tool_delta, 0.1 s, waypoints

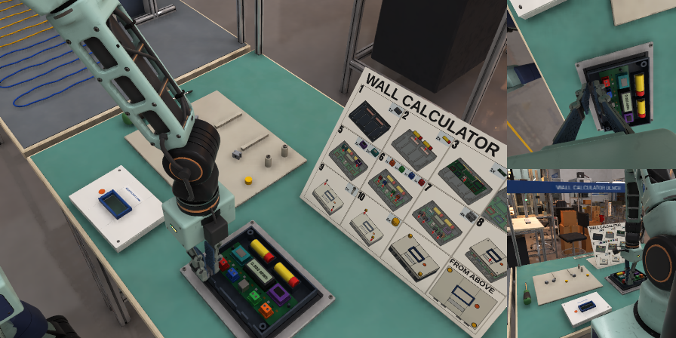R -84 730 453, 0 100 -1, 76 1 65, 11. Base. Camera 790, 0 73 68, 100 0 0

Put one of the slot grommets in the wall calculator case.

R500501502499500500489 B500500500
